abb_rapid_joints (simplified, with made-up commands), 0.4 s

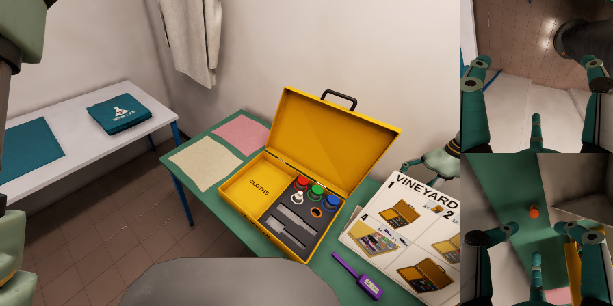R joints 91 69 -108 62 -108 92 54, 460 -614 187, -2 2 -100, -1 100 2, 64, tips 0 -40 147, 34 20 147, -34 20 146. L joints 128 -8 72 91 -3 139 121, 327 452 598, 0 0 -100, 0 -100 0, 142, tips 0 82 147, 71 -41 147, -71 -41 147. Torso joints 492. Base. Head 0 46. Camera 107 -2 708, 69 0 -72, 0 -100 0
T_ROB_R: MoveAbsJ [91.4,69.4,-107.8,62.2,-108.0,91.5,53.8], v10, fine, tool0;
T_ROB_R: g_MoveTo 63.7;
T_ROB_R: Set_thumb [0.0,-39.9,146.7];
T_ROB_R: Set_index [34.5,20.0,146.6];
T_ROB_R: Set_middle [-34.5,19.7,146.4];
T_ROB_L: MoveAbsJ [127.7,-7.7,71.8,90.6,-3.4,139.5,120.5], v10, fine, tool0;
T_ROB_L: g_MoveTo 142.1;
T_ROB_L: Set_thumb [0.0,82.0,146.6];
T_ROB_L: Set_index [71.1,-41.0,146.5];
T_ROB_L: Set_middle [-71.1,-41.0,146.5];
Set_torso [491.9];
Set_base [0.0,0.0,0.0];
Set_head [-0.1,46.0];

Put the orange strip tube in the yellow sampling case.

T_ROB_R: MoveAbsJ [79.0,67.1,-104.7,57.6,-102.2,78.8,60.9], v200, fine, tool0;
T_ROB_R: Set_thumb [0.0,-40.0,146.7];
T_ROB_R: Set_index [35.1,19.8,146.5];
T_ROB_R: Set_middle [-34.2,20.1,146.4];
T_ROB_L: MoveAbsJ [127.6,-7.7,71.8,90.5,-3.4,139.5,120.5], v10, fine, tool0;
Set_base [0.0,0.1,0.0];
Set_head [0.0,45.9];
